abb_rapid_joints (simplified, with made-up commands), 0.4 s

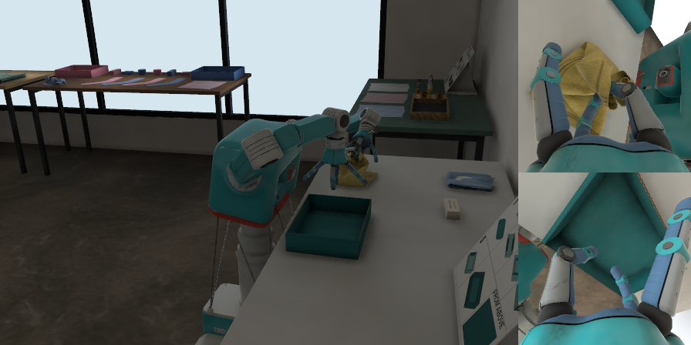R joints 134 81 -93 118 -55 93 -32, 381 -254 143, 0 -1 -100, 6 -100 1, 32, tips 0 -23 123, 97 0 108, 0 23 123, -96 0 109. L joints 48 72 -16 122 -53 71 -41, 381 180 83, -10 -82 -57, -6 -56 82, 0, tips 0 8 124, 75 0 122, 0 -5 119, -85 0 117. Torso joints 221. Base. Camera 699 -1791 781, -33 88 -35, 94 34 -4
T_ROB_R: MoveAbsJ [133.7,81.1,-92.6,117.7,-54.7,93.0,-31.6], v10, fine, tool0;
T_ROB_R: g_MoveTo 31.9;
T_ROB_R: Set_thumb [0.0,-22.8,123.0];
T_ROB_R: Set_index [96.5,0.0,108.3];
T_ROB_R: Set_middle [0.0,22.5,123.0];
T_ROB_R: Set_ring [-95.9,0.0,108.8];
T_ROB_L: MoveAbsJ [48.3,72.1,-15.9,121.6,-52.5,71.0,-40.8], v10, fine, tool0;
T_ROB_L: g_MoveTo 0.3;
T_ROB_L: Set_thumb [0.0,8.4,124.1];
T_ROB_L: Set_index [75.3,0.0,122.0];
T_ROB_L: Set_middle [0.0,-5.3,119.5];
T_ROB_L: Set_ring [-85.2,0.0,117.4];
Set_torso [220.6];
Set_base [0.0,0.0,0.0];

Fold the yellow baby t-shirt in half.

T_ROB_R: g_MoveTo 32.0;
T_ROB_R: Set_thumb [0.0,-22.9,123.0];
T_ROB_R: Set_index [96.5,0.0,108.5];
T_ROB_R: Set_middle [0.0,22.5,122.8];
T_ROB_R: Set_ring [-96.2,0.0,108.5];
T_ROB_L: MoveAbsJ [40.2,72.0,-12.3,120.1,-50.4,70.8,-47.7], v100, fine, tool0;
T_ROB_L: g_MoveTo 0.0;
T_ROB_L: Set_thumb [0.0,-15.7,106.8];
T_ROB_L: Set_index [75.2,0.0,122.1];
T_ROB_L: Set_middle [0.0,18.6,101.1];
T_ROB_L: Set_ring [-85.0,0.0,117.8];
